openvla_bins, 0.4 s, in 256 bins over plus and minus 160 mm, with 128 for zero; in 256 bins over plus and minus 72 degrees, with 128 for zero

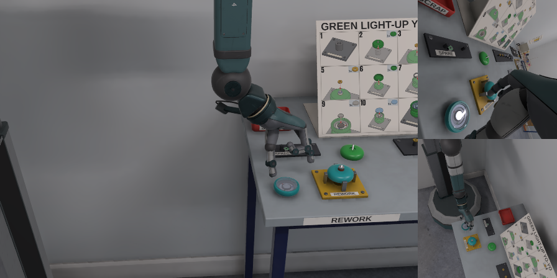R 178 53 953, 20 95 24, 89 -27 36, 56, tips 15 -2 124, 15 93 125, 6 43 74. Camera 627, -2 -85 -53

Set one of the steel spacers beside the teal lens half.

142 122 126 144 143 140 75 129 139 115 129 117 116 128 128 128
